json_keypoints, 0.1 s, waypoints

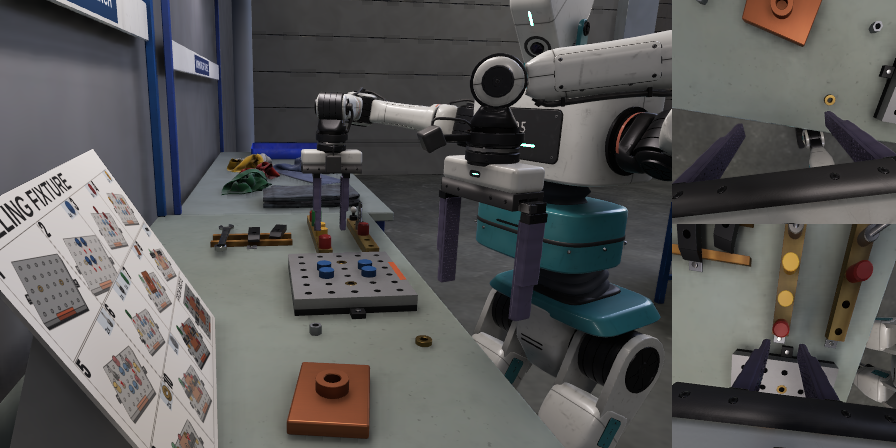R 412 -268 84, 1 1 -100, -95 31 0, 44. L 451 271 128, 0 0 -100, 0 -100 0, 128. Base. Camera 895 758 372, -42 -87 -25, -90 43 2
{"right": {"points": [411.0, -268.4, 203.9, 442.2, -277.6, 84.1, 381.4, -257.6, 83.8]}, "left": {"points": [450.9, 271.7, 248.4, 450.8, 197.5, 128.6, 450.8, 345.5, 128.3]}, "base": [0.0, 0.0, 0.000]}

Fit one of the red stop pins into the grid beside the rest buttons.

{"right": {"points": [412.5, -289.5, 190.9, 442.7, -299.7, 70.9, 381.8, -279.7, 71.0]}, "left": {"points": [451.2, 271.4, 249.2, 451.2, 197.3, 129.2, 451.2, 345.3, 129.1]}, "base": [-0.1, 0.0, 0.000]}
